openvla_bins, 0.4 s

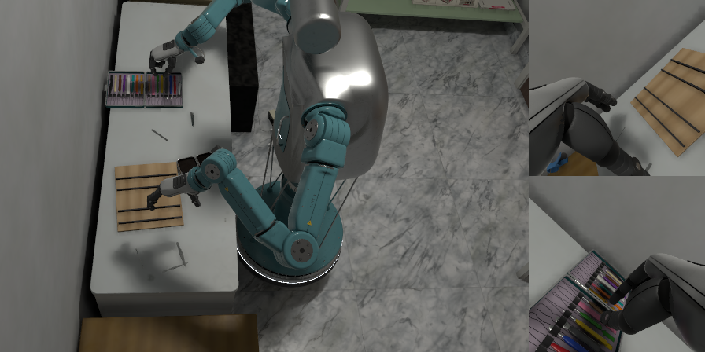R -345 -341 1822, -26 56 78, -96 -6 -27, 5, tips 15 32 125, 16 61 125, 7 44 74. L -238 73 1463, -13 57 81, 99 1 15, 96, tips 15 12 123, 21 -106 124, 4 -106 125. Base. Camera 1598, 13 -56 -82

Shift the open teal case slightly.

128 128 128 128 128 128 15 128 128 128 128 128 128 128 128 128 128 128 128 128 128 128 255 128 128 128 128 128 128 128 128 128 133 64 127
